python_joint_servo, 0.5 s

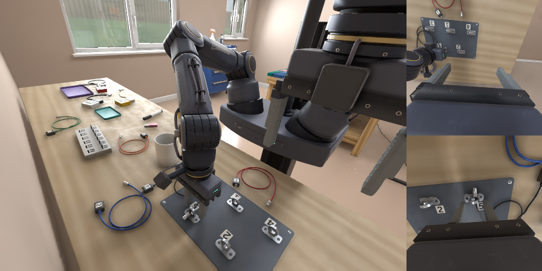R joints -9 76 32 67 -58 65 -122, 536 58 28, 0 0 -100, 0 -100 0, 40. L joints -4 26 0 78 -21 78 9, 514 249 292, 0 0 -100, 0 100 0, 110. Torso joints 541. Base. Camera 751 281 426, -61 -60 -51, -72 69 5
right.servo_j([-0.161, 1.325, 0.554, 1.173, -1.005, 1.127, -2.136])
right.gripper.move(0.040)
left.servo_j([-0.071, 0.458, 0.004, 1.359, -0.358, 1.365, 0.155])
left.gripper.move(0.110)
torso.move(0.541)
base.move(0.000, 0.000, 0.000)

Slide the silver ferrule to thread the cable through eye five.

right.servo_j([-0.165, 1.394, 0.556, 1.016, -0.990, 1.162, -2.235])
left.servo_j([-0.071, 0.458, 0.004, 1.360, -0.358, 1.364, 0.155])
